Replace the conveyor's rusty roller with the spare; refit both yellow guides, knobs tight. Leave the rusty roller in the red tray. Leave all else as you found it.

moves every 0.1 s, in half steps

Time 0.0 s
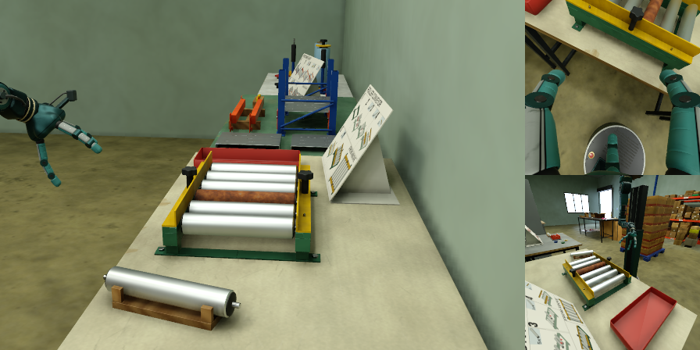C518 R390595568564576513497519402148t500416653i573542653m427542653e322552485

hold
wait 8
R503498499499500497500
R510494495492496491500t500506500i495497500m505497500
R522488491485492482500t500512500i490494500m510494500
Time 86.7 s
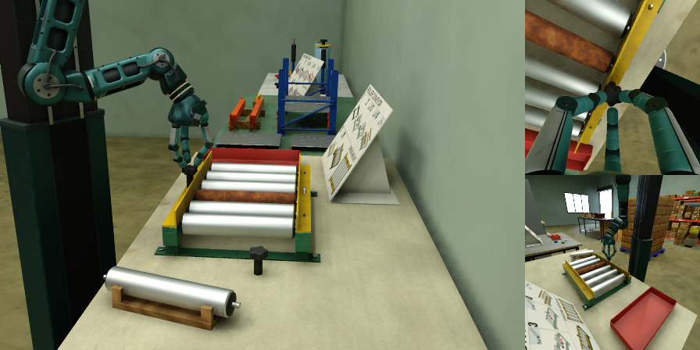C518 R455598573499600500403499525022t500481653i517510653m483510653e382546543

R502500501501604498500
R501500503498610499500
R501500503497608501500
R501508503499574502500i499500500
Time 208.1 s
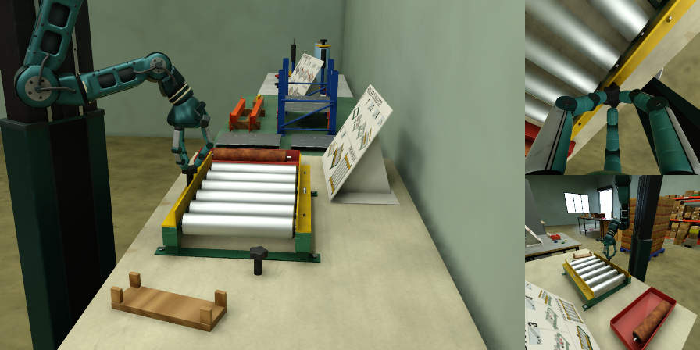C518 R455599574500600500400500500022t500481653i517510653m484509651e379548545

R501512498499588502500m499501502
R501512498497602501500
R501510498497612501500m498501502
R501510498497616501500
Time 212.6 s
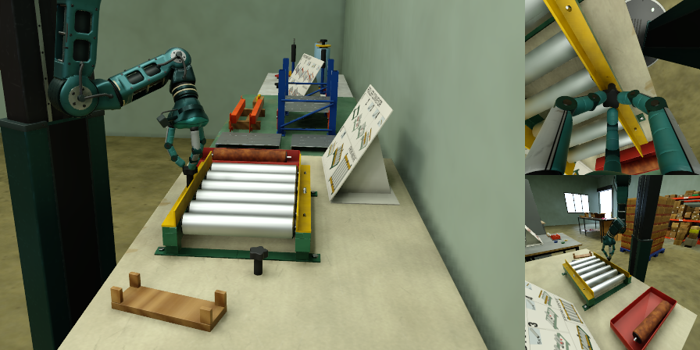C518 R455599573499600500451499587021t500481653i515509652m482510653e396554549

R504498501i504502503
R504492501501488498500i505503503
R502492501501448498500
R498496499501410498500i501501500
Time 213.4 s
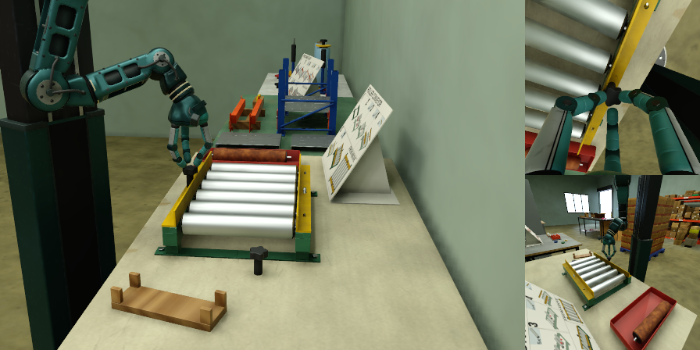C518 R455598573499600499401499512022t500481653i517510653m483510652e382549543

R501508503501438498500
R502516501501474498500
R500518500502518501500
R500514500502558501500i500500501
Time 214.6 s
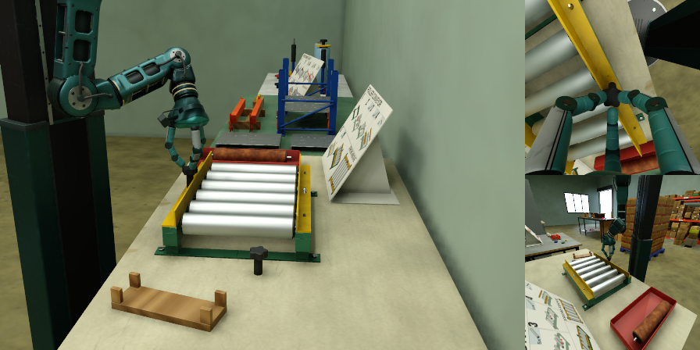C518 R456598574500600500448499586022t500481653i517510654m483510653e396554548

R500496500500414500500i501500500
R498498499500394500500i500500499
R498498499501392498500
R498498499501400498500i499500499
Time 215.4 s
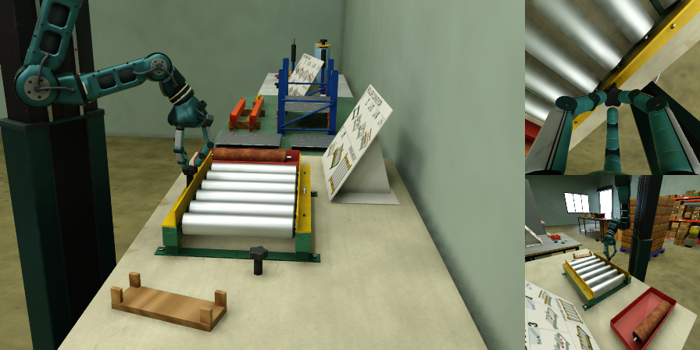C518 R456599574500600499401500484022t500481653i516509652m483510653e377548546

R498514499500556500500
R500512500502582501500m500500499
R500512500502598501500i501501502
R499512502500608500500i502501502
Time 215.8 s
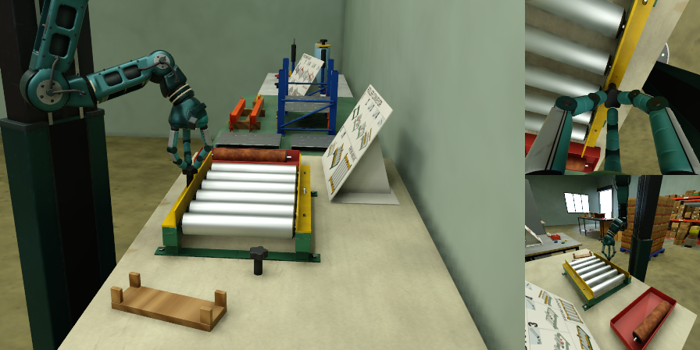C518 R455599573500600500406500535021t500481653i515509651m483510652e385550543

R501512503498612499500
R501510503500608500500i503502503
R501500503499570502500
R503492503499520502500
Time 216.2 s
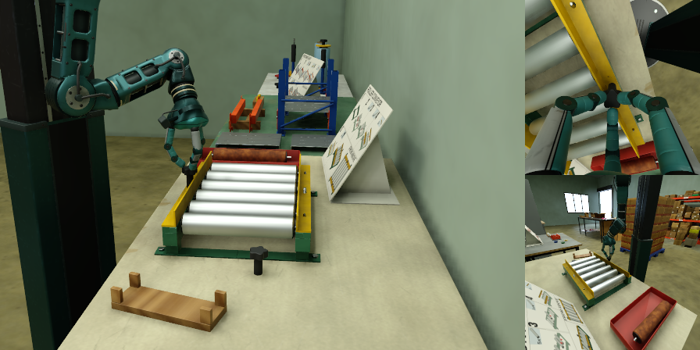C518 R455599573500600500449499586021t500481653i515509652m483510652e396553548

R502490501500462500500i504502503
R498494499500416500500i502501501
R496498499500394500500i499500499
R499498497501392498500
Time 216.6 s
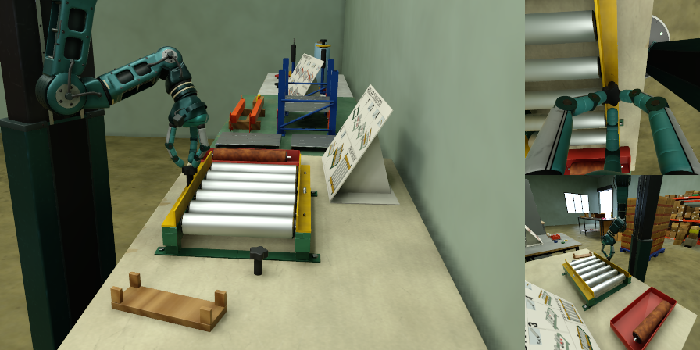C518 R455598574498600499414499552023t500481653i518510654m483510652e389551544

R501500498501398498500
R502500501503406499500
R502506501503430499500
R502514501501466496500
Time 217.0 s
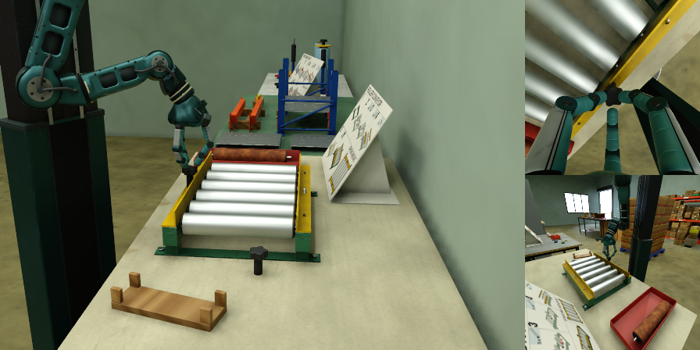C518 R456598574499600499401499488023t500481653i517510653m483510652e378548546

R500518500501510498500
R498514499502552501500
R499512502502578501500
R501512503500596500500
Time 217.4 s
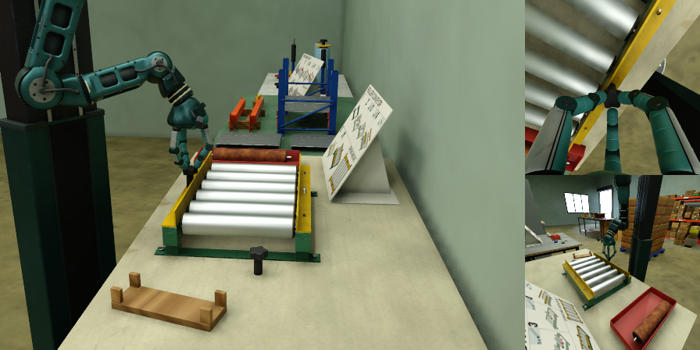C518 R455599573500600500401500515022t500480653i516509651m483510652e382549543

R503512503500608500500
R503512503500614500500
R501510503500610500500i502501503m501500501
R504500501500574500500
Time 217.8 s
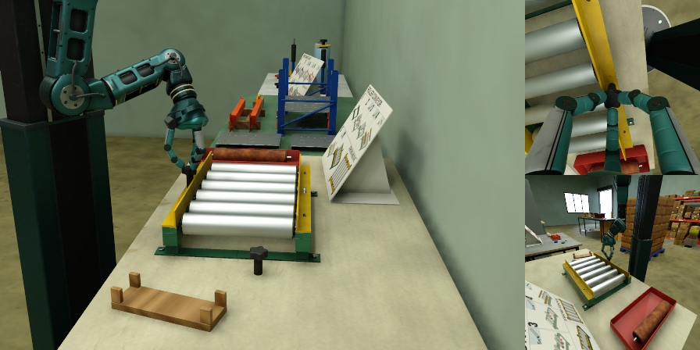C518 R455599573500600500440500580022t500480653i516509651m483510652e394553547

R504492501500526500500
R502492501500466500500i503502503
R498494499500420500500i501501501
R496498499500396500500i499500499
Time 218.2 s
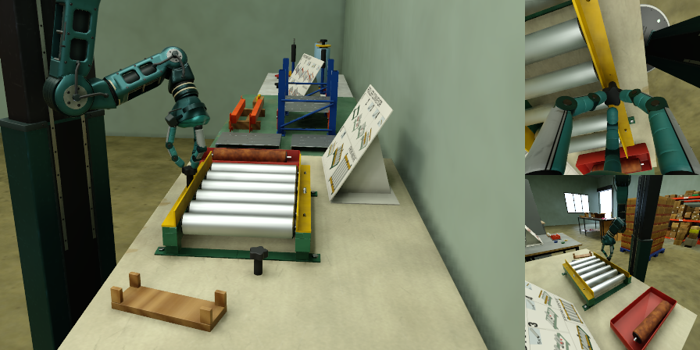C518 R456598574499600500428499569023t500481653i518511654m483510653e392552546

R498498499501392498500m500500499
R500498500501398498500
R502500501503406499500
R502504501503426499500
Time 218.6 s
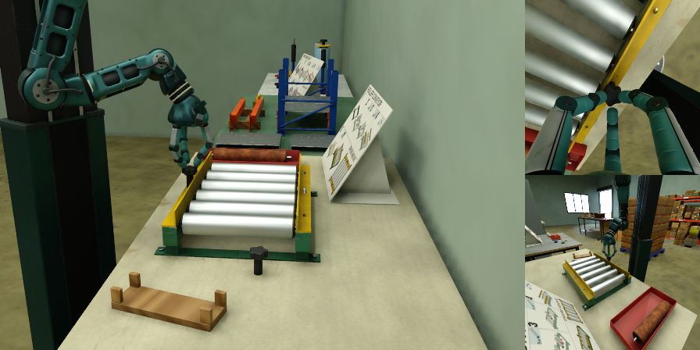C518 R455598573499600499400499509022t500481653i517510653m484509652e380549544

R502514501501462496500
R501518498501504498500
R498514499502548501500
R500514500501576503500m500500501
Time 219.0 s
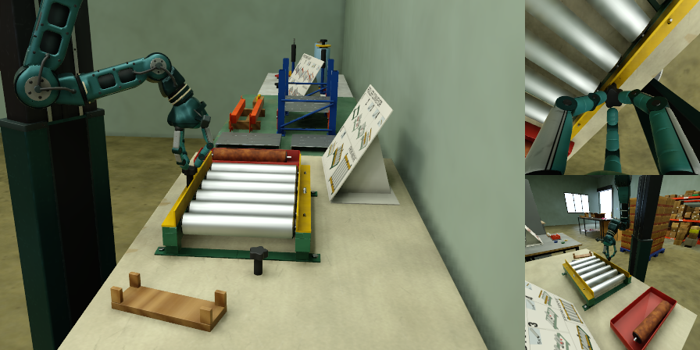C518 R455599574500600500400500499021t500481653i516509652m484509652e379548544

R500514500499594502500
R500512500498608499500
R500512500498614499500
R500512500498612499500m499501502
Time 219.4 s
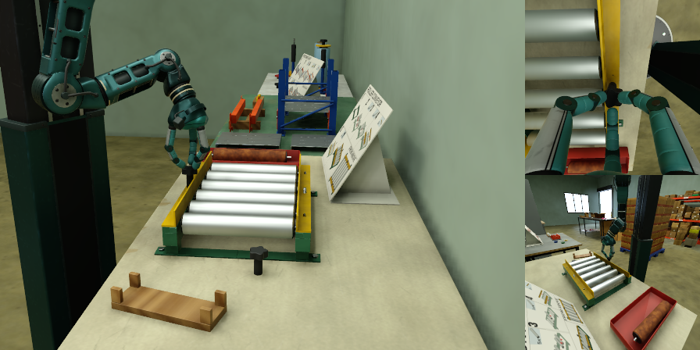C518 R456599574500600501425500566021t500481653i516509652m484509652e391552545

R500512500497578501500
R500512500497534501500i502501502
hold
hold
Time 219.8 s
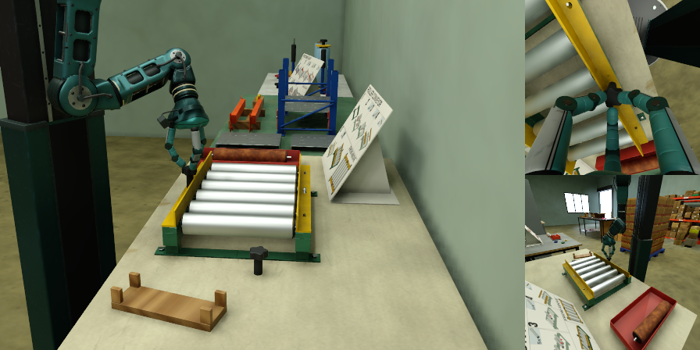C518 R456599574500600501451500587020t500481653i516509652m484509652e396553549

R500502500
R500494500497494501500i503502503m497502503
R500492500499456502500i503502502m497502502
R501494498500416500500i501501500m499501500
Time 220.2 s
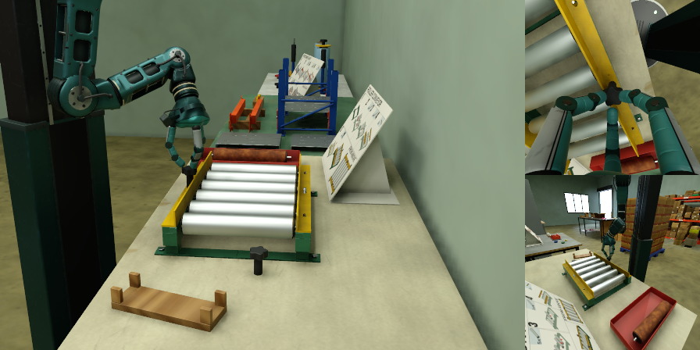C518 R456599574499600500446500584024t500481653i518510654m482510654e395553547

R497498497501396498500i499499499m501499499
R496500499501392498500
R498500499501398498500m501499499
R502500501502406501500i499500499
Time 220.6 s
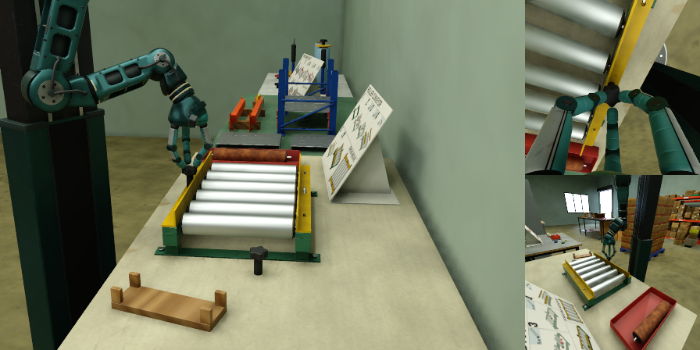C518 R455598573499600499401499516023t500481653i517510653m483510653e383549543

R504504501503430499500
R504514501501466496500
R498518499501510498500
R497514497500552500500
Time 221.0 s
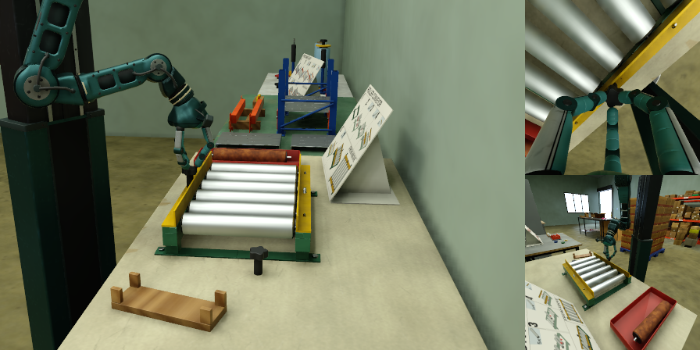C518 R456599574500600500401500489021t500481653i516509652m484509652e378548545

R499514497499578502500
R501512496499596502500i502501502m498501502
R501512498497608501500
R501512498497614501500m498501502
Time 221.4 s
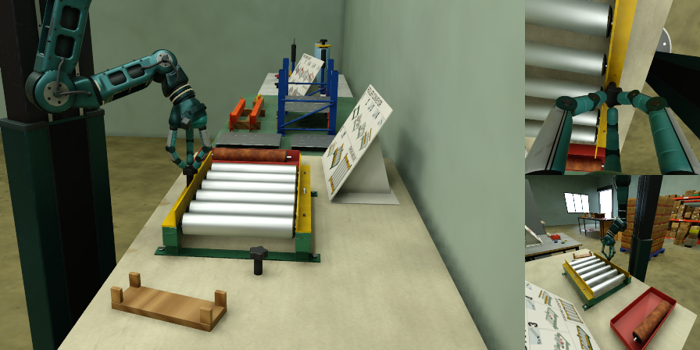C518 R456599574500600501414499551020t500481653i515509651m484509651e388551543

R501510498497608501500i503502502
R501502498497572501500i504502503m497502503
R498492499497526501500
R500492500497468501500
